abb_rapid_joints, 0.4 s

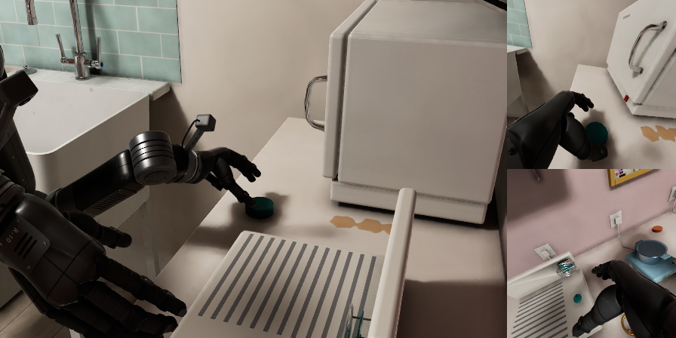R joints 116 29 -112 131 -137 74 -6, 453 -9 208, 39 66 -64, 79 -60 -14, 96, tips 15 -12 123, 21 106 124, 4 106 125, -13 107 122, -28 104 102. L joints -1 12 15 127 -34 -84 102, 394 478 55, 69 27 -67, 28 -96 -10, 78, tips 15 -1 124, 24 -93 126, 7 -94 125, -10 -40 66, -21 -39 60. Torso joints 271. Camera 698 -391 533, -29 85 -43, 95 32 0
T_ROB_R: MoveAbsJ [116.2,29.2,-111.5,131.4,-137.3,74.2,-6.3], vmax, fine, tool0;
T_ROB_R: g_MoveTo 96.0;
T_ROB_R: Set_thumb [14.9,-12.0,123.1];
T_ROB_R: Set_index [21.1,105.6,124.2];
T_ROB_R: Set_middle [3.9,106.3,125.3];
T_ROB_R: Set_ring [-12.5,106.7,121.6];
T_ROB_R: Set_little [-28.1,104.4,102.2];
T_ROB_L: MoveAbsJ [-1.2,11.7,14.7,127.0,-33.9,-84.1,101.8], vmax, fine, tool0;
T_ROB_L: g_MoveTo 78.1;
T_ROB_L: Set_thumb [15.2,-0.5,124.2];
T_ROB_L: Set_index [23.6,-93.5,125.6];
T_ROB_L: Set_middle [6.7,-93.8,125.3];
T_ROB_L: Set_ring [-10.1,-40.3,66.0];
T_ROB_L: Set_little [-21.4,-39.0,59.8];
Set_torso [271.3];

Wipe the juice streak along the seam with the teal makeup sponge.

T_ROB_R: MoveAbsJ [116.2,29.2,-111.5,131.4,-137.4,74.2,-6.2], vmax, fine, tool0;
T_ROB_L: MoveAbsJ [-2.3,13.1,12.2,121.3,-34.9,-80.6,108.1], vmax, fine, tool0;
T_ROB_L: g_MoveTo 63.7;
T_ROB_L: Set_thumb [15.2,-8.1,124.6];
T_ROB_L: Set_index [23.6,-89.7,125.6];
T_ROB_L: Set_middle [6.7,-88.3,125.3];
T_ROB_L: Set_ring [-10.1,-40.3,65.9];
T_ROB_L: Set_little [-21.1,-39.3,59.7];
